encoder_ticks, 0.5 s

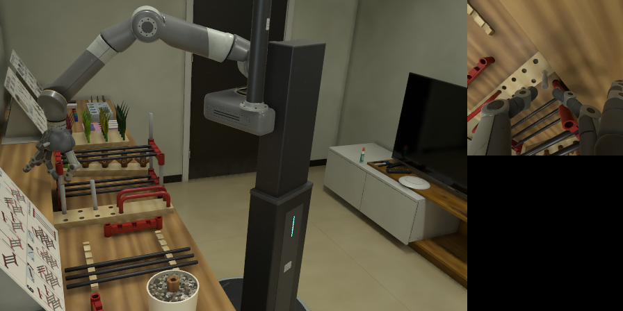R joints -53 67 -5 69 -8 52 11, 490 520 177, 0 0 -100, 93 38 0, 27, tips 0 -26 176, 30 122 159, 0 24 178, -30 125 157. Torso joints 948. Base. Camera -872 1225 846, 59 -72 -36, -75 -65 6
1440,2813,1992,2827,1960,2638,2179,27,0,-26,176,30,122,159,0,24,178,-30,125,157,948,0,0,2048

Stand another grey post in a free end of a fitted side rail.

1443,2859,1996,2802,1967,2613,2187,28,0,-27,176,30,125,156,0,25,178,-30,124,157,948,0,0,2048
